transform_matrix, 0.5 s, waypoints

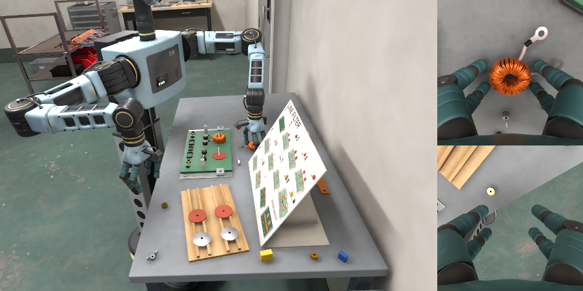R 301 -402 151, 0 0 -100, -3 -100 0, 56, tips 19 -36 130, 19 36 131, -19 36 131, -19 -36 131. L 445 107 18, -1 1 -100, -77 64 1, 59, tips 19 38 131, 19 -38 131, -19 -38 131, -19 38 131. Base. Camera 882 -922 713, -44 73 -53, 87 48 -6
right matrix: 1.000 -0.031 -0.004 0.301 -0.031 -1.000 0.001 -0.402 -0.004 -0.001 -1.000 0.151; gripper: 0.056; thumb: 0.019 -0.036 0.130; index: 0.019 0.036 0.131; middle: -0.019 0.036 0.131; ring: -0.019 -0.036 0.131
left matrix: -0.638 -0.770 -0.006 0.445 -0.770 0.638 0.006 0.107 0.000 0.009 -1.000 0.018; gripper: 0.059; thumb: 0.019 0.038 0.131; index: 0.019 -0.038 0.131; middle: -0.019 -0.038 0.131; ring: -0.019 0.038 0.131
base: 0.000 0.000 0.000

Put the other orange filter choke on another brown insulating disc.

right matrix: 1.000 -0.031 -0.003 0.301 -0.031 -1.000 0.004 -0.402 -0.003 -0.003 -1.000 0.151; ring: -0.019 -0.037 0.131
left matrix: -0.640 -0.769 -0.006 0.445 -0.769 0.640 0.005 0.108 0.000 0.008 -1.000 0.017; gripper: 0.029; thumb: 0.019 0.020 0.131; index: 0.019 -0.021 0.131; middle: -0.019 -0.021 0.131; ring: -0.019 0.021 0.131
